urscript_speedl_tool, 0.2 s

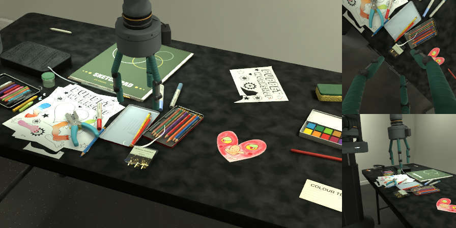R -51 667 1057, 4 100 9, 33 -10 94, 90. Base. Camera 873, 2 56 83, 100 -3 0

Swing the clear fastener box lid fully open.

speedl(in_tool([0.001, -0.008, 0.094, 0.00, 0.00, 0.00]), a=5)
rq_move(76)
set_base([0.000, 0.000, 0.00])
